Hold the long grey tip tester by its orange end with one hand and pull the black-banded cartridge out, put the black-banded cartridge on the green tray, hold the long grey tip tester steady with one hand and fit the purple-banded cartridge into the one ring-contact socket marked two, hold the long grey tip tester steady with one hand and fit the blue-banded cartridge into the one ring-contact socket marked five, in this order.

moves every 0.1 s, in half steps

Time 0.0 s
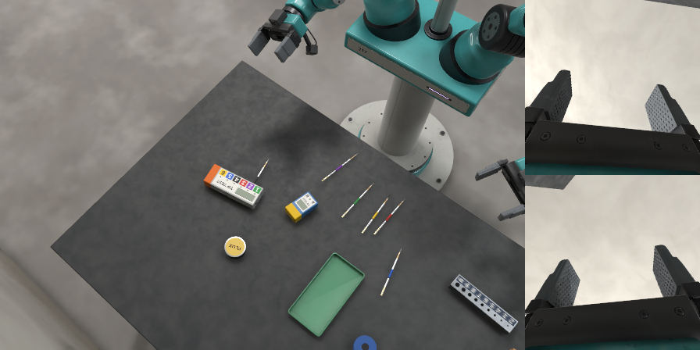C565 R490768455441517421565453441094 L615783363407518467534502406094

R500500500500500500492 L500500500500500500460
R495506493509496505500 L487504504501506494460
R490516487522490513500 L464510513504516486460
R481528475537482523500 L436518524505530476460
R474536466550472533500 L417524533504540466460
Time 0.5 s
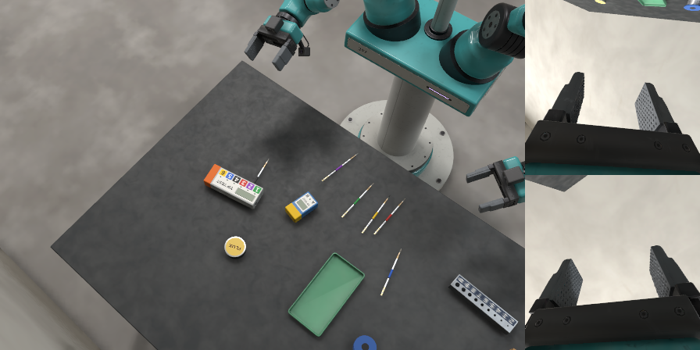C565 R487773451446527420576475440086 L606786366406531483518501402061

R471542462556464538500 L404526538501544462460
R470542464555460540500 L402524539497544459467
R471542462553454541500 L400528539493544459500
R472540464549452541500 L402526537489542458500
R476538467543454538500 L413524533487538462500
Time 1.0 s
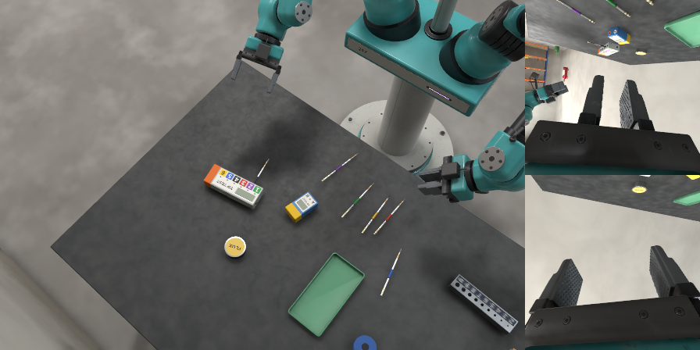C565 R480784441465549421593530477086 L580793377425564516477497403024

R478532471536456535500 L424520528484532470500
R483528476530458530500 L432520525485528474500
R479530475530454532500 L424522528482530471500
R478534471531446536500 L413522529476534471500
R480534471528444534500 L416522527473534474500
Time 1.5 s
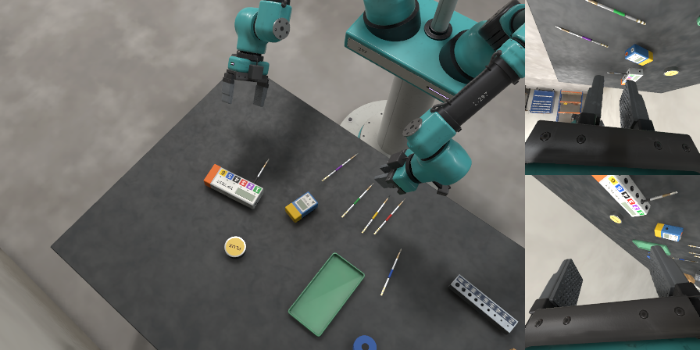C565 R474793433483564425576557531086 L559799384451584521447491416024

R481530473524446531500 L420522526473532478500
R483526476520448531500 L424518524472530482500
R481532473520440535500 L414520525468534482500
R479534473518434535500 L406522526464538483500
R477534475516432534500 L402524527461538487500
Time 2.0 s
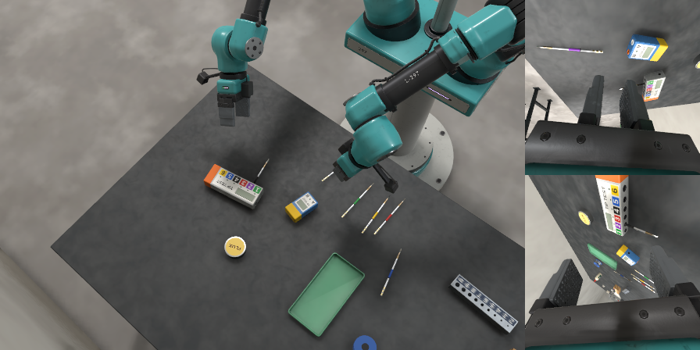C565 R469801426501575434527564572086 L536804391471596507421481442024

R479532475514430534500 L401522529461540493500
R479532475510428534500 L401522529462542495500
R481532475506426533500 L400522527462542497500
R481532475504426531500 L400522525464542501500
R481532475502424531500 L398524527463546505500
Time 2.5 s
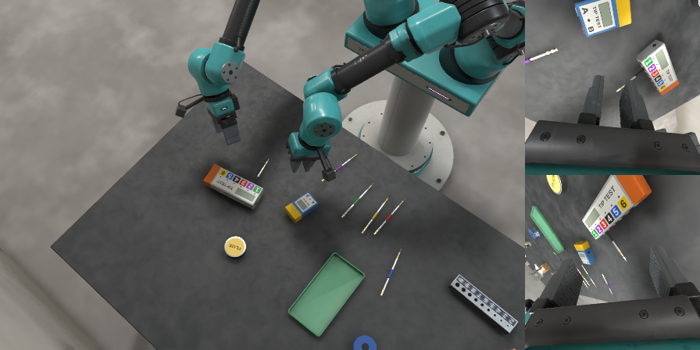C565 R463810420519582447456556570086 L508810398473595484406470485024

R483530478498426528500 L404532526465548507500
R483528478494426527500 L408546524466552510500
R483530480492424527500 L414560523468554510500
R482528482491424525500 L429564519472550510500
R483530480491424525500 L450558514481540510500
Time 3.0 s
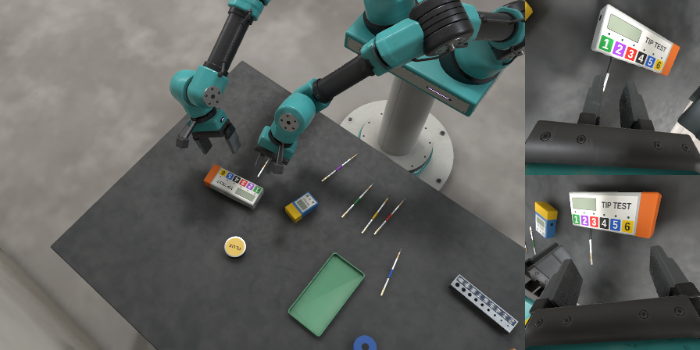C565 R459817415531585459413543524086 L487822404457586474412466534024

R485526480487426524500 L473542508489528507500
R484526482485426522500 L490522501
R484526482483424520500
R486528482481424520500 L503498496500500502500
R484526484479424521500
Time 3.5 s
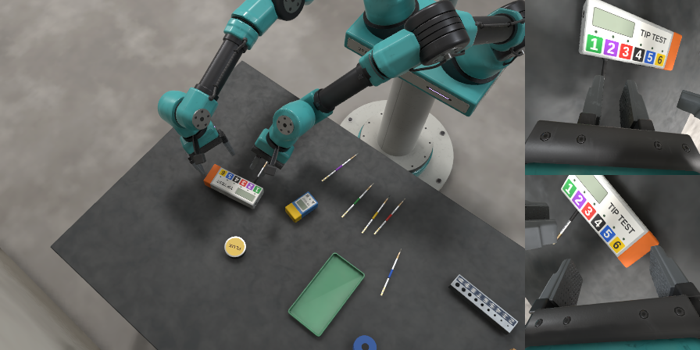C565 R454824409539588472417521448086 L484827405451584475418466546024

R484524484479426521500
R488522484479434519500
R491518489482448514500
R493512493487464510500 L500500500
R497506496493484505500
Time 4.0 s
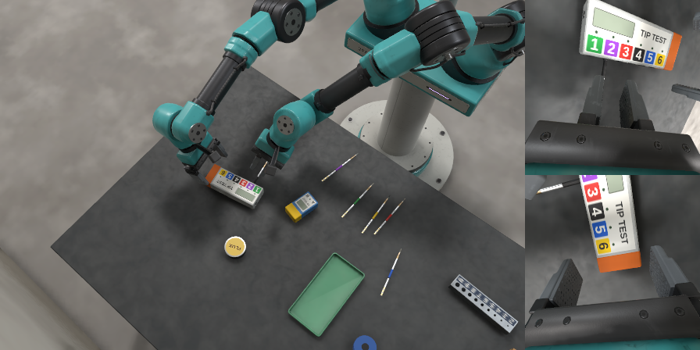C565 R451829406540589477449501414086 L484827405451584475418466546024

hold
hold
hold
R494512499502500500494 L501520496
R488526498 L501536492500502500500
R490536497 L497540490
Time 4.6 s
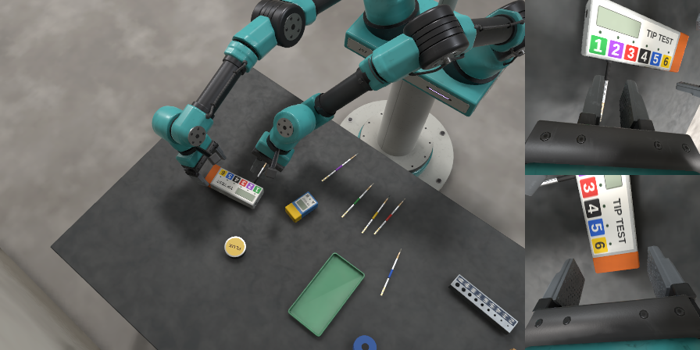C565 R450832406540589478451501413080 L484831404451584475418466546024

R497536496 L493532491
R503532494 L495520495
R507526495 L498506498
R504514499
hold
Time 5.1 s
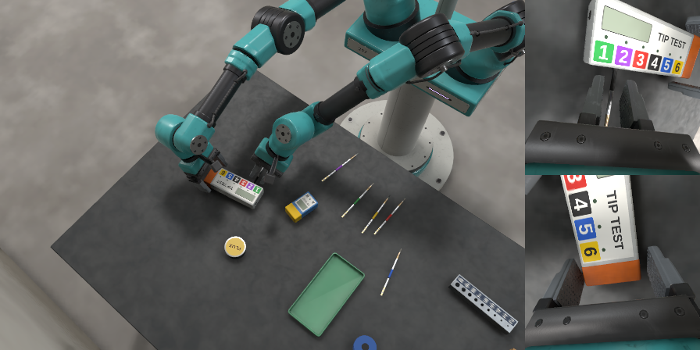C565 R451839405540589478451501413080 L483835402451584476419466547024

hold
R500500500500500500466 L500500500500500498476
hold
L500500502500500500500
hold
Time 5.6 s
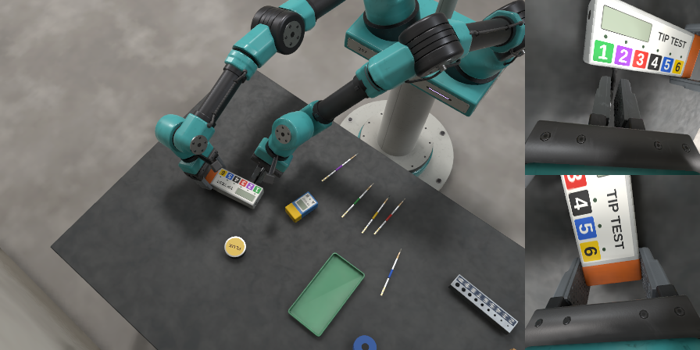C565 R450839405540589478451500413061 L483835403451584476418466547006

L500500500
hold
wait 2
R498504498500504500500 L500500502
R497506496500508500500 L501500504
R495508493500510500500 L505500509
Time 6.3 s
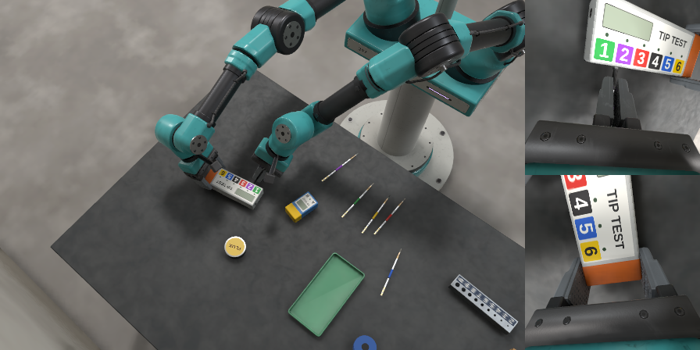C565 R450839405539589478450501413061 L483835403451584475418466547004

R495508493500510500500 L506500513
L508500515
L510500519
L513500524
R497508496500508500500 L515500526
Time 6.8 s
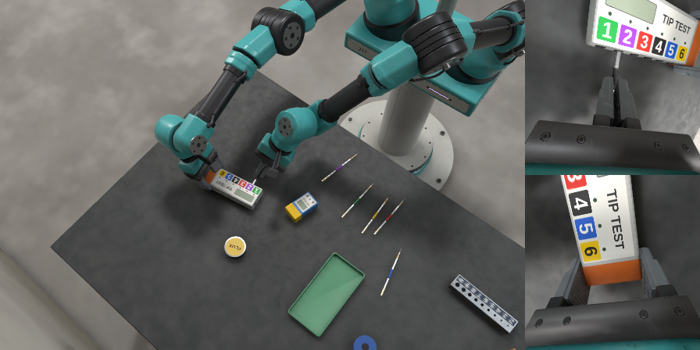C565 R450839404539589478450501414061 L485835406451584475418466547004

R499508496500506500500 L516500528
R502508498500502500500 L516500530
R502508500 L516500528
R504508501500498500500 L516500528
R504508503 L517498526
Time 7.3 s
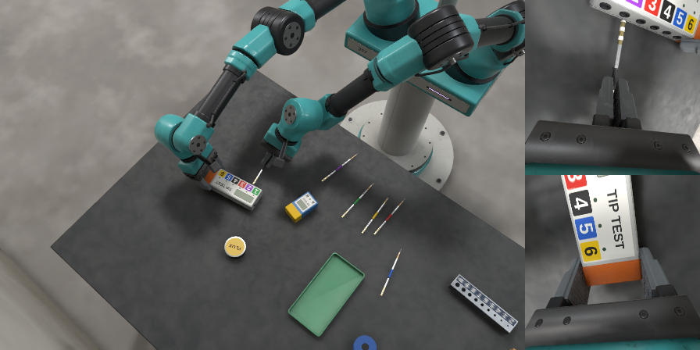C565 R450839404540589477449501414061 L489835414451584475418466547005

L515494526
R502508502502496500500 L510488519
L506484513
R502508500 L505488507
hold
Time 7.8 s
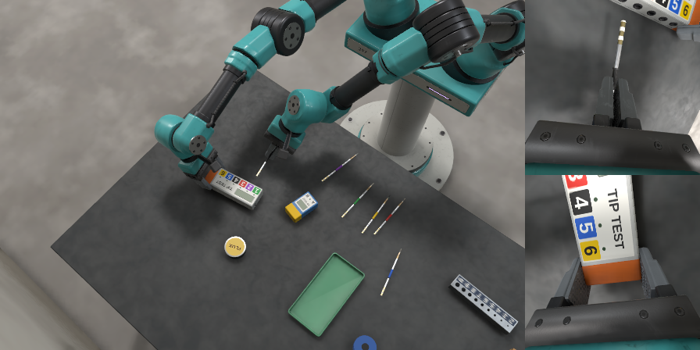C565 R450839405540589478450501413060 L492832418451584476418466547005

hold
hold
L504480486500500498500
L510462469497502496500
L522462442495504493500
L531472417493504491500
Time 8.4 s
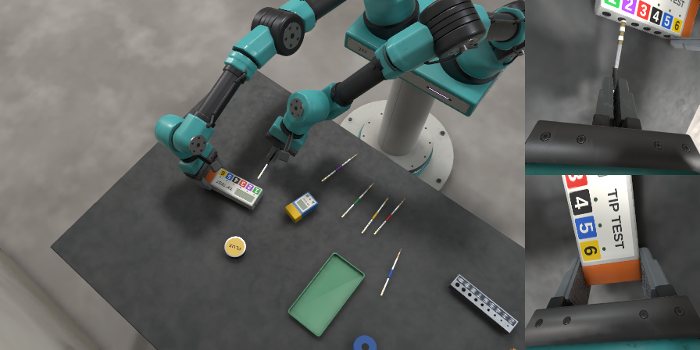C565 R450839405540589478450501413060 L494827412453585475418469549005

L538484398493504491500
L536496398493504491500
L539500392493504491500
L538500394493504491500
L538500394493504491500
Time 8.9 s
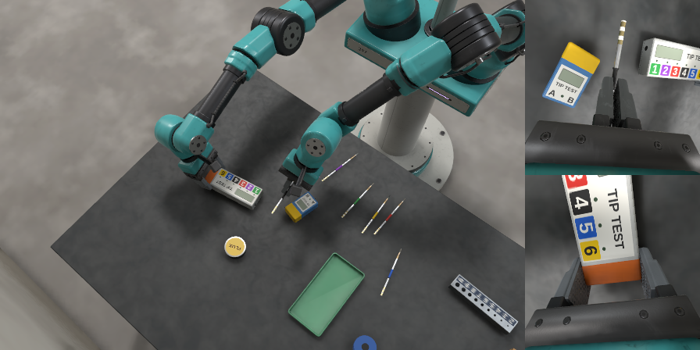C565 R450839405540589478450501413060 L504825384459587472419478554005

L538502396493504491500
L538500394493504491500
L538500398493504491500
L538500396493504491500
L538500396493504491500
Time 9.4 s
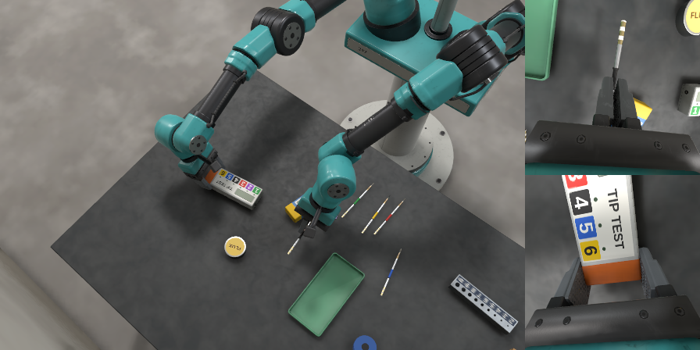C565 R450839405540589478450501413060 L515825356464588469420488558004

L536500398493504491500
L538500396493506491500
L538502398493506493500
L535502402493504493500
L526510427495502493500
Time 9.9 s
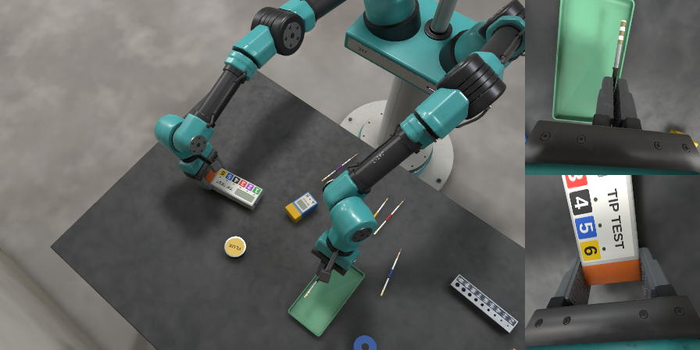C565 R450839405540589478450501413060 L525825328469589466422497563004

L516518452497502496500
L509514475
L503506492498500498500
hold
hold
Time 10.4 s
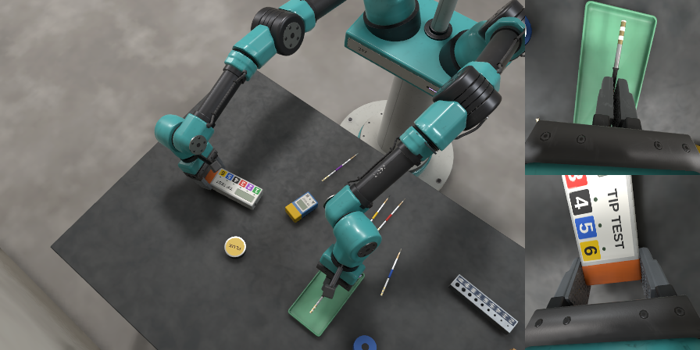C565 R450839405540589478450501413060 L527827322471589464423500563004

L500518502
L501532504
L502536502
L500530502
L500526502
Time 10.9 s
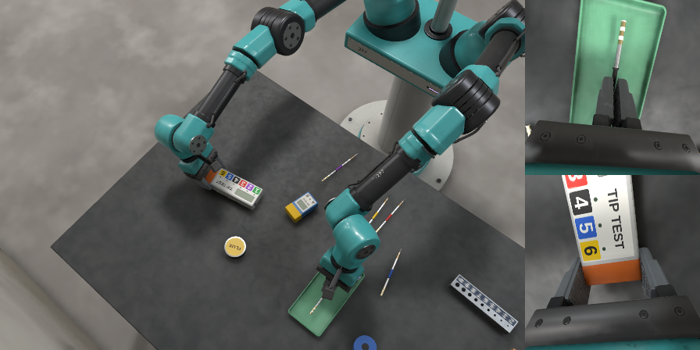C565 R450839405540589478450501413060 L527834322471589464423500563004

R502506500 L500522500
R502504500 L500512498
R502500500500500500514 L500504500500502502512
hold
L502500500500500500500
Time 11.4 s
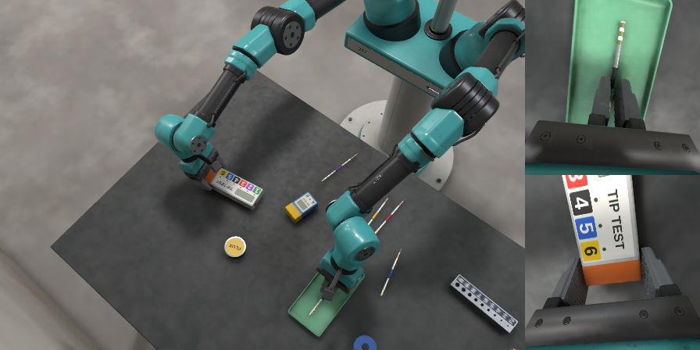C565 R450839405540589478450501413066 L527837323470589464423500564010

hold
hold
hold
L500476500
R502500498 L501454508500500500510
R513498494 L505450537500502500500
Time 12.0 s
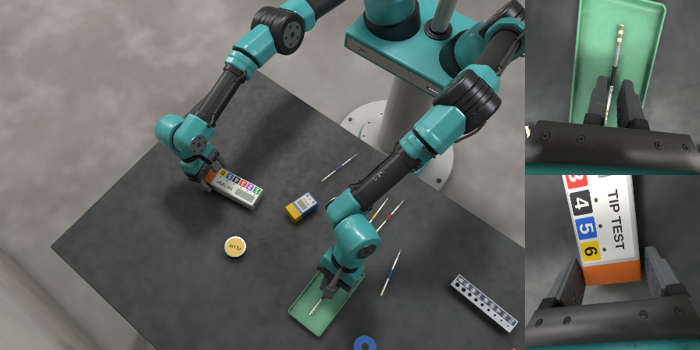C565 R451839405540589478450501413074 L527832323470589464423500564018

R524500485 L513464570502506498500
R539498477500502502500 L518476593
R546500470 L519492601500506500500
R542498475500502500500 L520500606500508500500
R528500484 L520502608502506500500
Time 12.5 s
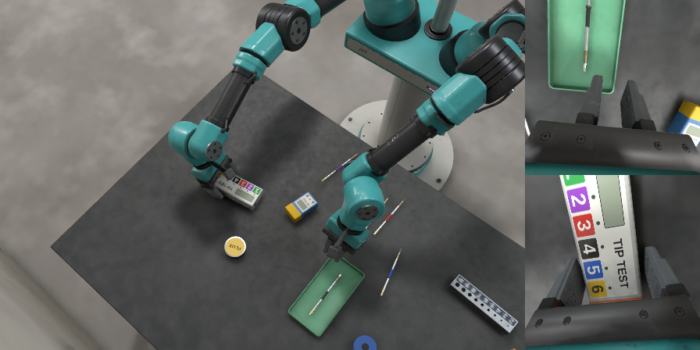C565 R460839399539589478449501414074 L532827347469589466426501568026

R515498490 L522502608502506500500
R504500497500500500472 L520502608502506498500
L520502606502506498500
L520502608502508500500
L520502606502506500500
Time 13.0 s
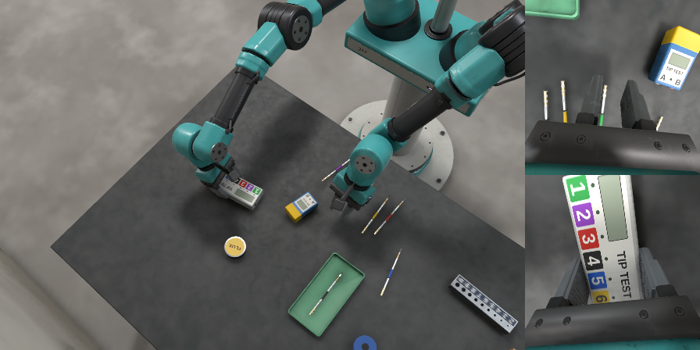C565 R462839398539589478449501414061 L538827376468589468430501572026

R500502500 L520500608502506500500
R500506500 L520502608502506500500
R500510500 L521502604502506498500
R500512500 L519502603502506498500
L519504599502506500500
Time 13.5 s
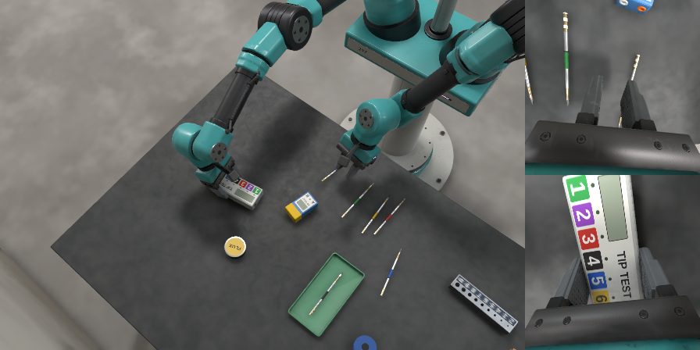C565 R462839398539589478449501414061 L543827402467590470434500575026

L514512577500506500500
L508520545500504500500
L503518525
hold
hold
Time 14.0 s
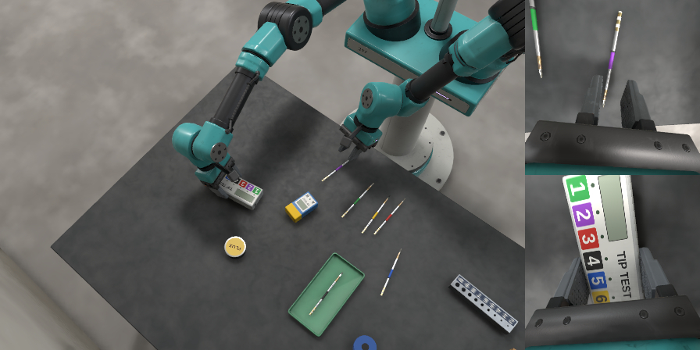C565 R462839398539589478449501414061 L546830416466590472436500577026

hold
hold
hold
L498500498
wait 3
L499516496502502498500
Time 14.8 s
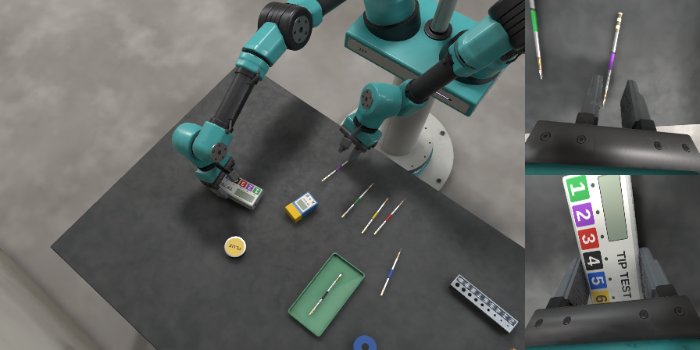C565 R462839398539589478449501414061 L546830416466590472436500577026

L499530494
L499534494500502500500
L499528496500502500500
L498526498
L500522500
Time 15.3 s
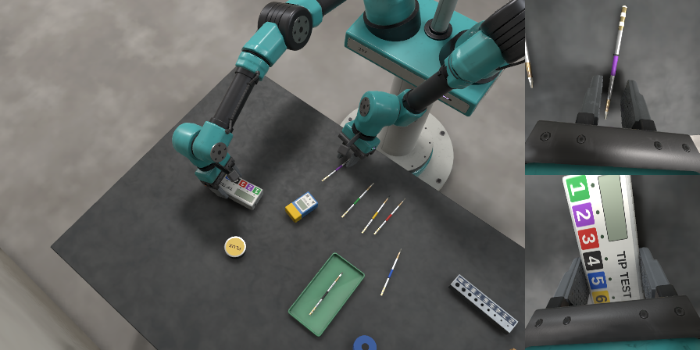C565 R462839398539589478449501414061 L545838415466590473438500578026

hold
R500500500 L500500500
hold
hold
hold
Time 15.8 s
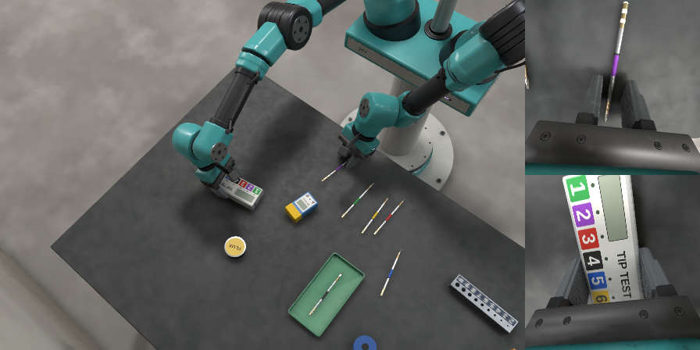C565 R462839398539589478449501414061 L545839415467590473437500578026

hold
L500500500500500500474
hold
hold
hold
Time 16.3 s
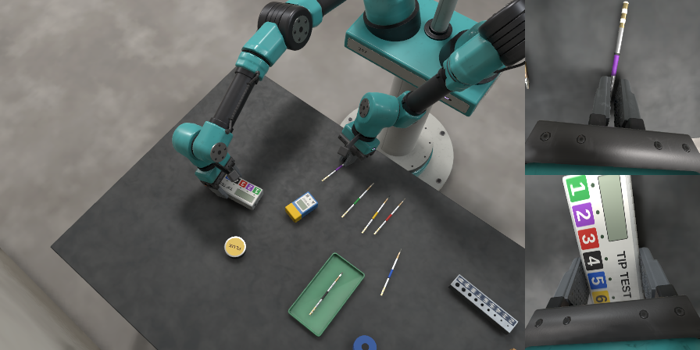C565 R462839398539589478449501414061 L545839415467590473437500578005

hold
hold
hold
hold
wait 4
L498482502
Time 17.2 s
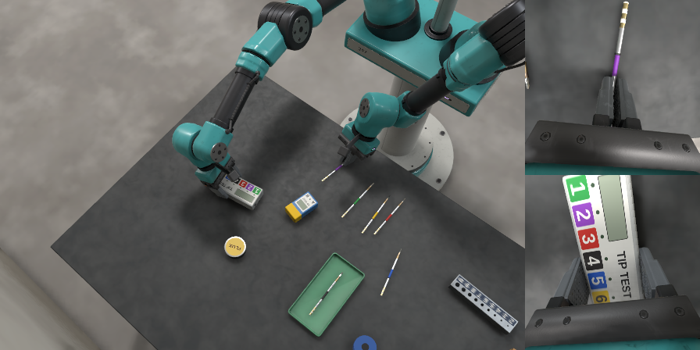C565 R462839398539589478449501414061 L545838415467590473437500578005

L492464501502498502500
L474448501507490507500
L449446503513482512500
L423462504514480514500
L405488504514480516500
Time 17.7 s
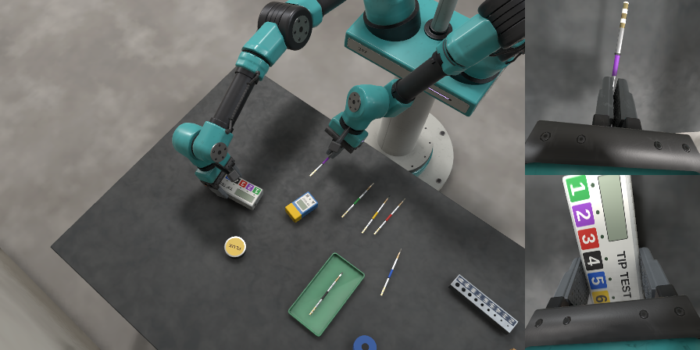C565 R462839398539589478449501414061 L532827416462589477429487569005

L397500504514478516500
L397500504512478516500
L402502505512480516500
L411506504512482516500
L435516502510484513500
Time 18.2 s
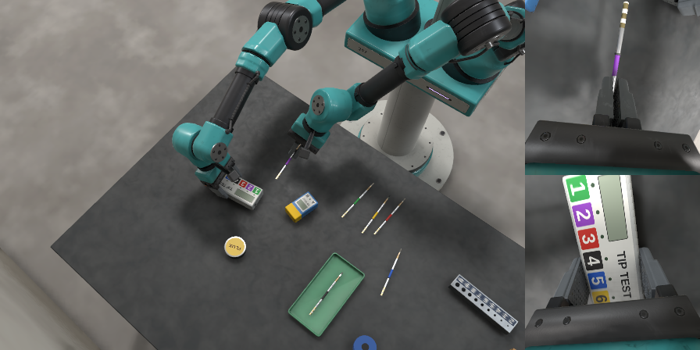C565 R462839398539589478449501414061 L507828417454586479420470552005

L462524501507488509500
L482518500505494505500
hold
hold
hold
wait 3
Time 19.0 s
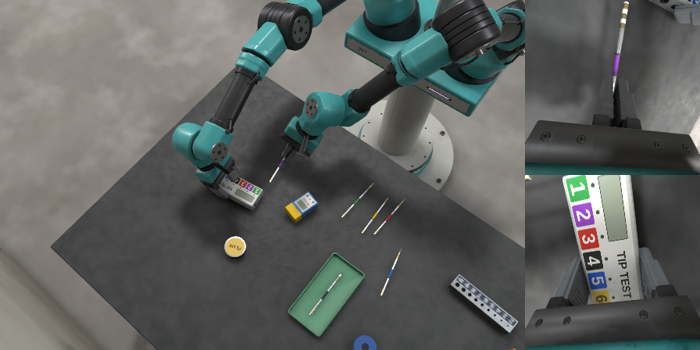C565 R462839398539589478449501414061 L503831417452585480419466548005

L485506504
L471512508
L460516511
L458516511498500502500
L467512504
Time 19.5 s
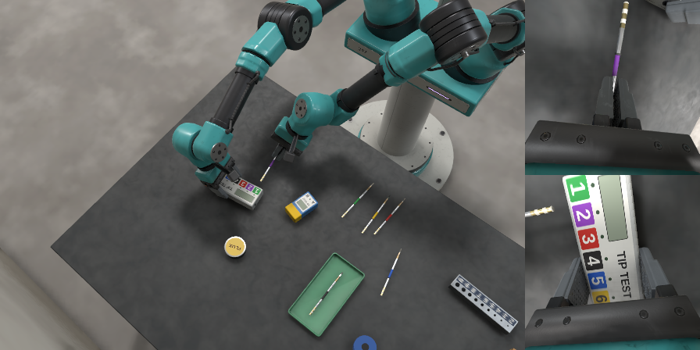C565 R462839398539589478449501414061 L496834419452585480419466548005

L477506493
L483502488
L490500487
L494498487
L494500487
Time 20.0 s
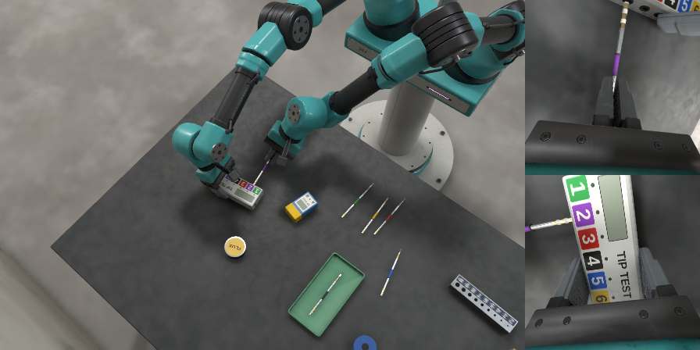C565 R462839398539589478449501414061 L491835416451585480419465548005

L490500485
R502500502500498500500 L488500480
R504500503500496500500 L489500478
R501500504 L487500478
L485500476
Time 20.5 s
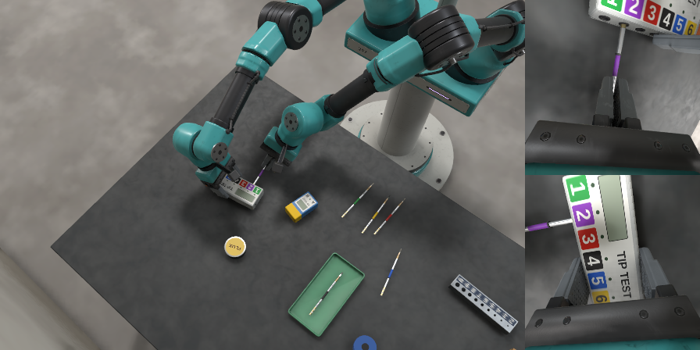C565 R462839398539589478449501414061 L489835411451585480420465548005

L484500472
R503500504 L484498472
L482498469
R505502507502492498500 L484498472
L487498478
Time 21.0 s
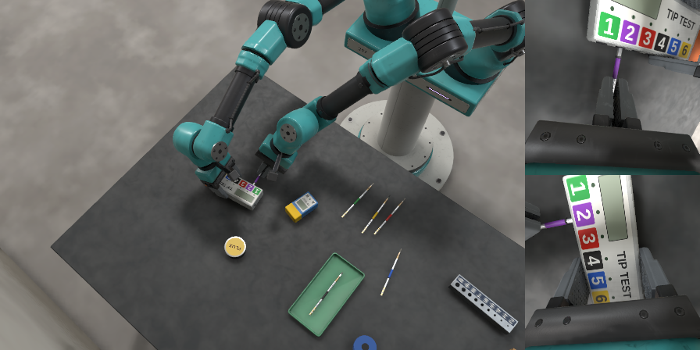C565 R462839398539589477449500414061 L485835406452585481420465548005

L490498485
L493498489
hold
hold
R502494502502498498500 L500500500
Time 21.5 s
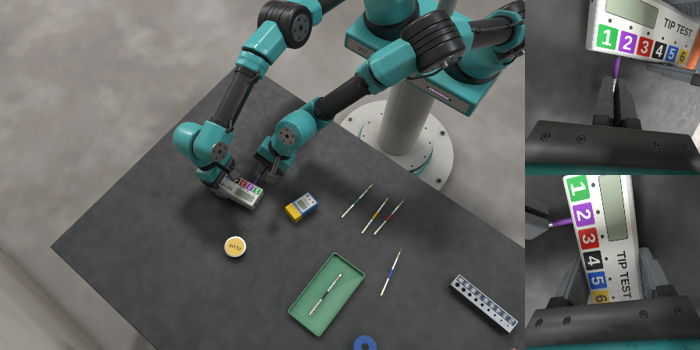C565 R462839398539589477449500414061 L485835404452585481420465548005

R500490500502500498500 L503500504
R498488498 L503502504
hold
hold
hold
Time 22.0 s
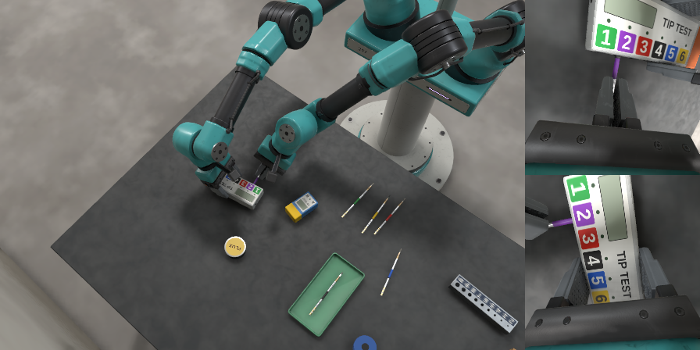C565 R462838398539590478450501414061 L485835405451585479420465548005

R498490500500502498513 L503504504500500498513
R498488500 L505502505
L511484506
L522466503500500498509
R489500507 L540460487499500496500
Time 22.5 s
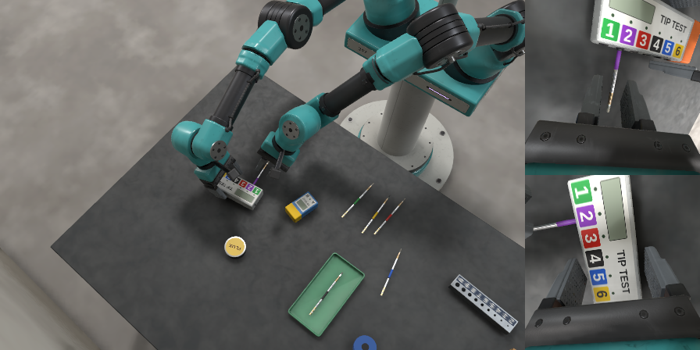C565 R462837398539589478449501414074 L487832406452585479419466548026

R474502515 L555466465497498494500
R458504525 L572482447495498493500
R452506530 L581494438495498491500
R460502525 L584500432495498491500
R469502518 L586500433495498491500
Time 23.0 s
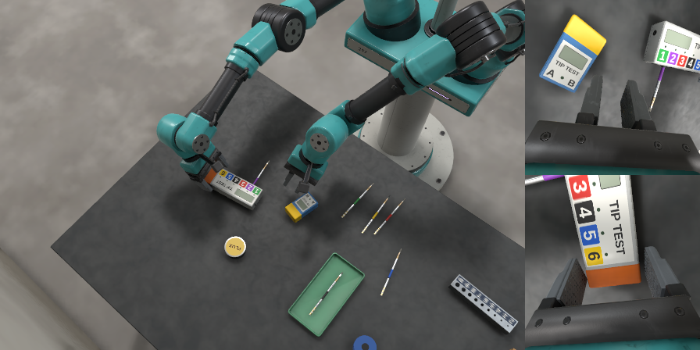C565 R451837404539589478449501414074 L509827390459587475416474548027

R487502506 L585502435495498491500
R496502503500500500472 L583500434495498491500
L584500432495498491500
L585502435495498491500
L588500433495496491500
